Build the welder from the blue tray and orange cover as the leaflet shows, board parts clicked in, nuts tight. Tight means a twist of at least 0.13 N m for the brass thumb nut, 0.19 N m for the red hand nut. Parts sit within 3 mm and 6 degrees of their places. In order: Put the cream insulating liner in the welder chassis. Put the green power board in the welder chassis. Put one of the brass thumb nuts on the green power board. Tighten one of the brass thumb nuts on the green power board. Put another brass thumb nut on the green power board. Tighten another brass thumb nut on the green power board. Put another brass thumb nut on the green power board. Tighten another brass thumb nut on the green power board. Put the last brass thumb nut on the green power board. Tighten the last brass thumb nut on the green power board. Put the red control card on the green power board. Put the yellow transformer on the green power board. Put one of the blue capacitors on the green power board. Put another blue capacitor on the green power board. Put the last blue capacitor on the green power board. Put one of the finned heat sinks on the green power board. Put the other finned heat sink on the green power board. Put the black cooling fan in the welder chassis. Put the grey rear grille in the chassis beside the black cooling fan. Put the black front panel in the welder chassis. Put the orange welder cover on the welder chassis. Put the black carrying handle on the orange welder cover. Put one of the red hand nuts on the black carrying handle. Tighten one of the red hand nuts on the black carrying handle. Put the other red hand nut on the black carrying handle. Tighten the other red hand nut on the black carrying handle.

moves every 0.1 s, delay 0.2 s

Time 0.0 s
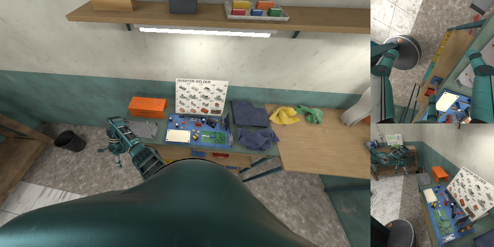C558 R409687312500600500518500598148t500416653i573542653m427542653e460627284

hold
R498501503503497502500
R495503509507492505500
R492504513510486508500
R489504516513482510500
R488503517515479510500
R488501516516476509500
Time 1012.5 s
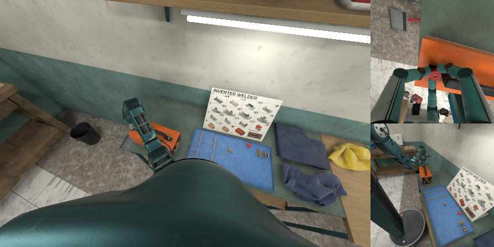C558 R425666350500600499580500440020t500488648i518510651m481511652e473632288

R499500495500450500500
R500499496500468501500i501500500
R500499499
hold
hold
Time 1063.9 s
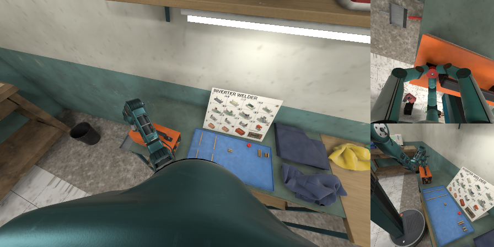C558 R427667348500600500586500448019t500483651i516509651m485509651e475633287

Rt500508497i489494495m511494495
Rt500499500i500500501m500500501
Rt500499500i501501500m499500500
Rt500499499i501501499m499501499
R500500500t500498499i502501499m499500499
hold
Rm500500499
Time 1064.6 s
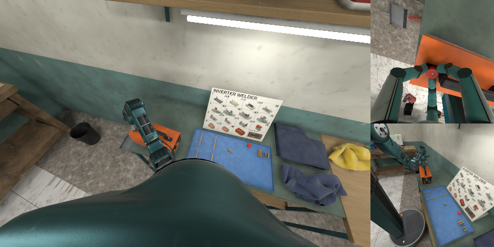C558 R427666348500600500586500448024t500480651i518510651m482511652e475633287

hold
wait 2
R500500500499482500500
R500500500499466500500
R500500501500475501500t500499501m499501501
R500500500t500498501i502501501m498501501
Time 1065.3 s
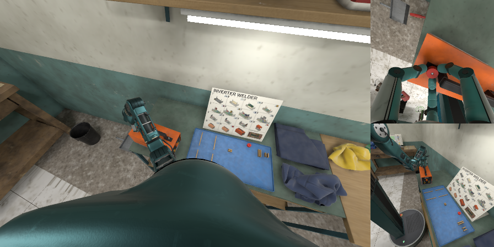C558 R427666348501600500594499465027t500478651i519511651m481511651e475632288

hold
hold
Rt500499501
Rm499501501
hold
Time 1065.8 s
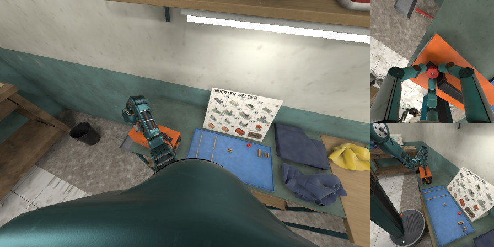C558 R427666348500600500598500479030t500477652i520512652m480512652e475631291

Rt500499500
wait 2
Rt500503500i498499500m503498500
Rt500505500i496498500m505497500
Rt500505500
Rt500505500i496498500m504498500
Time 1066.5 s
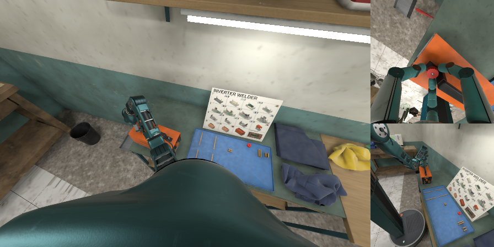C558 R427666348500600500598500479030t500477652i520511652m480512653e475631291

Rt500503498i496498498m505497497
Rt500512494i484491491m517490490
R501500500500501499500t500519489i476486484m525485483
R500499500500509500500t500520489i475486483m526485482
R500499499500518500500t500522488i473484481m529483480
R500498499500521500500t500524486i470483478m532482476
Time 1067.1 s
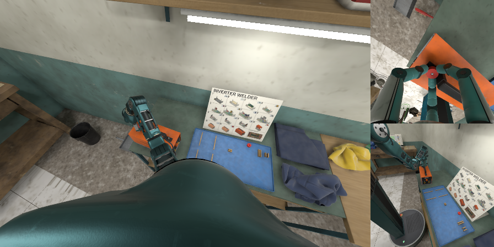C558 R427667348500600500598500478021t500481651i516509651m484509652e475631290

R500498499500520500500t500527483i467481474m535480472
R500498500501513500500t500530481i465480470m537479468
hold
hold
hold
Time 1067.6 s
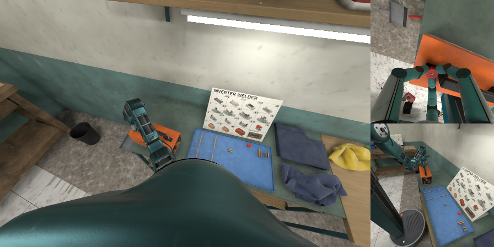C558 R427667348500600499586500450019t500482651i515509651m484509651e475633287

hold
hold
R501496499
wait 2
R501499499500500500500
hold
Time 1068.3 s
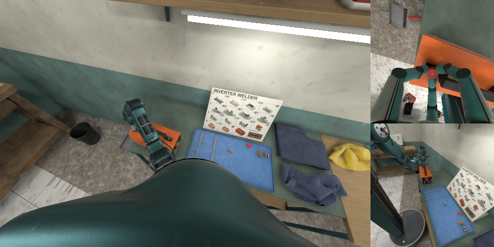C558 R427667348500600500586500449019t500483651i515509651m484509651e475633286

hold
hold
R500500500500500500500
hold
hold
hold
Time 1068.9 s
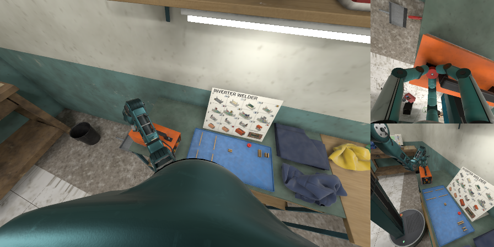C558 R427667348500600500586500449019t500483651i515509651m484509651e475633287

Rt500523487i472484479m530483478
Rt500508497i489494495m511493495
Rt500499500i500500501m500500501
Rt500499500i501500500m499500500
Rt500499499i501501499m499501499
Rt500498499i501501499m499501499
Ri501501499
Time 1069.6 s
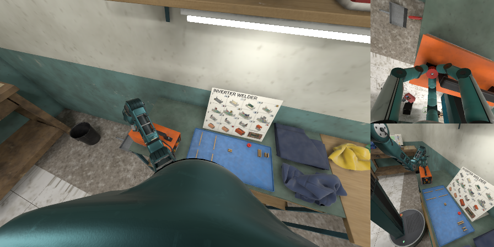C558 R427667348500600500586500449023t500480652i517510652m482510653e475633287

hold
hold
Rt500501500
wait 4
R500501500500501500500
hold
hold
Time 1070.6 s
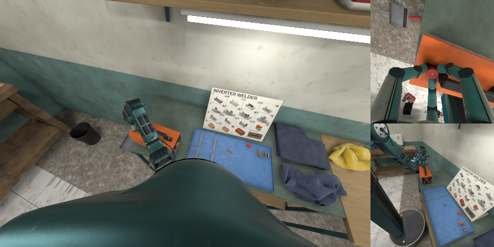C558 R427667348500600500586500449026t500479651i518510651m481511652e475633287

hold
R501499499500482500500
R501497499500467500500
R500497501500476501500
R500498501500491501500
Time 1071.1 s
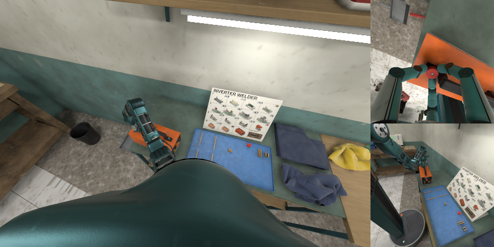C558 R427667348501600500594499465026t500479651i518511651m481511652e475632288

Rt500499500m499501500
Rt500499501i501501501
Rm498501500
R500500500
Rt500498501i501501501
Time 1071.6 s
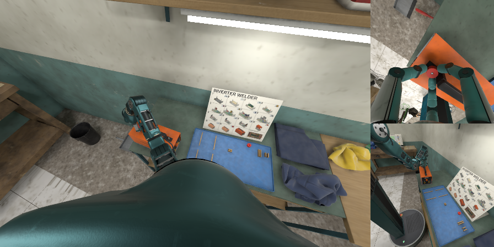C558 R427666348500600500598500479027t500478651i519511651m480511652e476631290

Ri502501501
Rt500501501i499500501m501499501
Rt500505500i497498500m503498500
Ri496498500m503498500
Rt500504500i496497500m504498500
Rt500501500i499499500m501500500
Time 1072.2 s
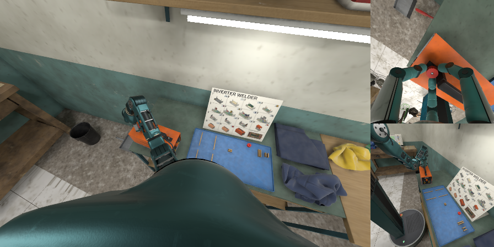C558 R427666348500600500598500479029t500478653i520512653m480512652e475631290

Rt500511494i486492492m513493493
R500500500500502499500t500521488i475486483m524486484
R500500500500509499500t500523487i473484481m526485482
R501499500500517500500t500519490i477487485m522487486
R501499499500521501500t500521488i473485482m526485483
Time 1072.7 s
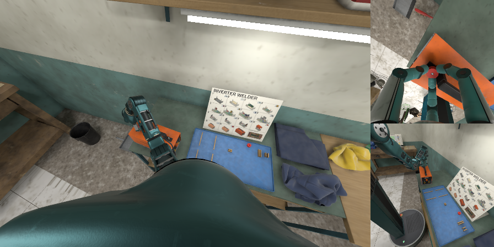C558 R427667348501600500597499476020t500483651i516509651m484509651e475631290

R501499499500521500500t500525485i470482477m529483478
R500499500500513500500t500528483i466480473m532481475
Rt500529481i465480471m533481473
Rt500529482
Ri466480472m532481474
